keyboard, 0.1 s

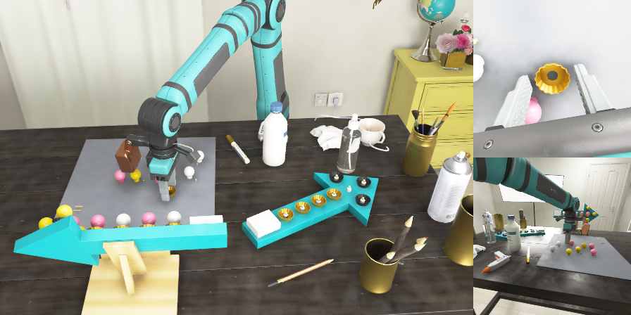R -185 810 939, 0 100 0, -17 0 -99, 51. Camera 834, 0 60 80, 100 0 0

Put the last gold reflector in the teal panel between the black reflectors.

> e1 x16
